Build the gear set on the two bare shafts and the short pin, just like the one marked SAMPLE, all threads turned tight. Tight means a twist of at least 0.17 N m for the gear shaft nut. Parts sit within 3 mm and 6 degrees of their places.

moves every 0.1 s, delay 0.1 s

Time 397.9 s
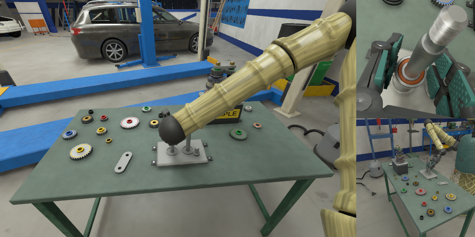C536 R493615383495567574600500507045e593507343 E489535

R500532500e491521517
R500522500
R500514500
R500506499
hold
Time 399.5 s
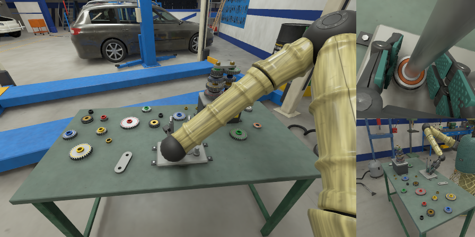C536 R492631383494566575600500508046e588516352 E489535

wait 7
R500500499
hold
hold
R500499499
R500496496
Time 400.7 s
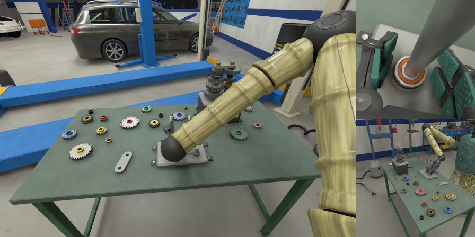C536 R493631383494566575600500508059e588516352 E489535

R500491491
R501482482
R502473475e507480485
R502465472499500500500e510476480
R502460474e510473475
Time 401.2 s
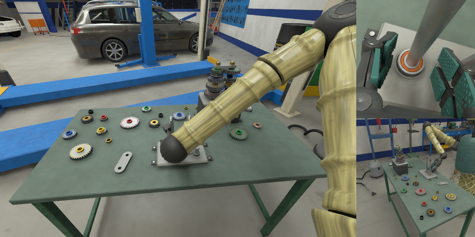C536 R493623376494566575600500508059e590511347 E489535

R501455484500502500500e512469471
R500449493e514470468
R501442499500503499500e519471465
R505440503500504499500e523474463
R515444509500504500500e533484464
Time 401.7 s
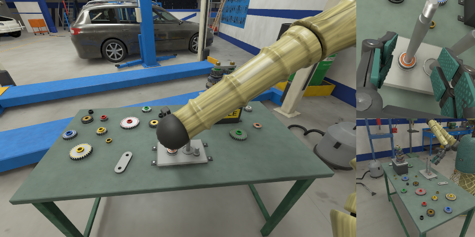C536 R494598368496567574600500505059e597495331 E489535

R527452516500504500500e542495467
R539465523500504500500e548507472
R547477527500504500500e551517476
R552487529500504500500e551524480
R554495530501504500500e548529482
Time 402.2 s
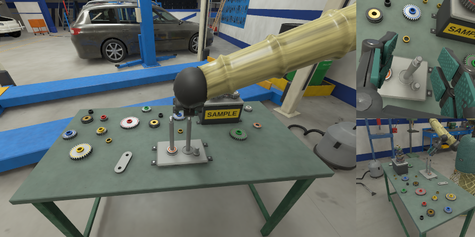C536 R511575377501567574600500498059e621495314 E489535

R554499531501504500500e545531483
R554500531500503499500e542533483
R555500531500503499500e539534483
R556502531501504500500e536535483
R556506531501504500500e532535484
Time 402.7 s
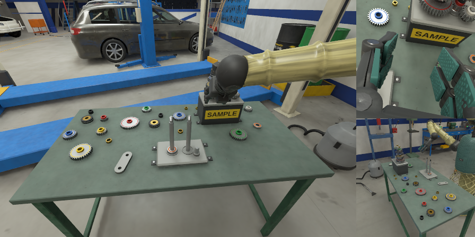C536 R540574394505568574600500493059e645513304 E489535

R555511530501504499500e528535486
R554516530501504499500e525535488
R552522529501504499500e521535491
R549528528501504499500e519534493
R547533526500504500500e516532494
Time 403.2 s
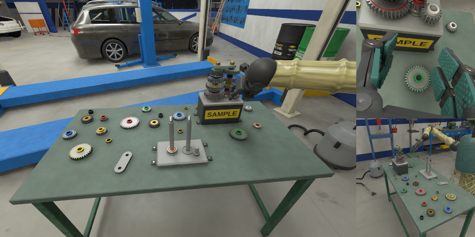C536 R570581410510567573599500486059e661532297 E489535

R545537525500504500500e513530496
R543541523501504499500
R541543523501504499500
R540543523501503500500
R540542522501503500500
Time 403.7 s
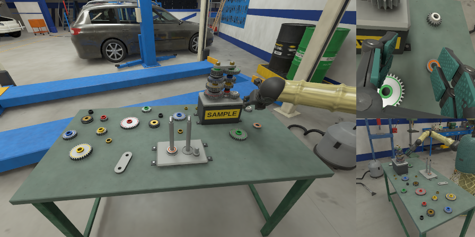C536 R594602423515567572598500479059e667547295 E489535

R539541521501503499500e503517502
R534536519500503499500e502514503
R527529515500503500500e501509503
R518519510
R510511506
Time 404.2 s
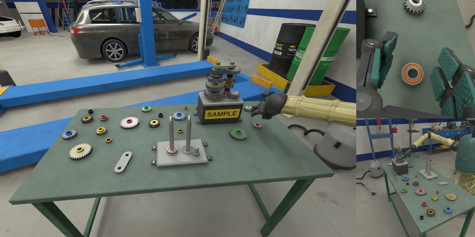C536 R614622434519567571597500474059e668555296 E489535

R504505503
hold
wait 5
R499499500
hold
hold
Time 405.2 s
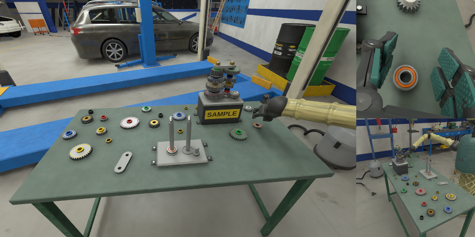C536 R617625436519567572597500474059e668556296 E489535

R499499499
R499500499500500500503
R499504499
R499510499
R498518499
R498524500
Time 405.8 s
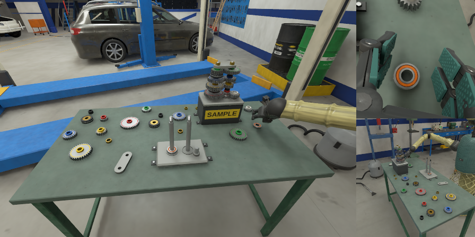C536 R617628435519567572597500474062e668556297 E489535

R498521500
R499513499
R499506499
hold
hold
